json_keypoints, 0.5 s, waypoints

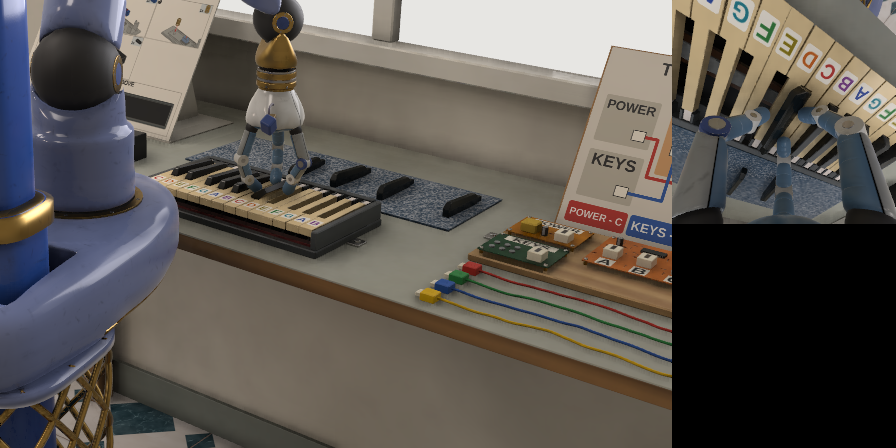R 379 -142 56, 0 -1 -100, 25 97 -1, 38, tips 0 -27 147, 23 14 147, -24 13 146. Base. Camera -1140 -750 611, 89 29 -35, 33 -94 5
{"arm": {"points": [379.8, -141.0, 176.2, 372.2, -170.0, 56.4, 386.4, -113.7, 55.9], "thumb": [0.0, -27.1, 146.8], "index": [23.3, 13.6, 146.6], "middle": [-23.6, 13.3, 146.4]}, "base": [0.0, 0.0, 0.000]}

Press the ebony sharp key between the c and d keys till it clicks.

{"arm": {"points": [378.6, -144.5, 176.1, 371.0, -173.5, 56.3, 385.2, -117.5, 55.8], "thumb": [0.0, -26.7, 147.1], "index": [23.2, 13.9, 146.8], "middle": [-23.7, 13.5, 146.5]}}
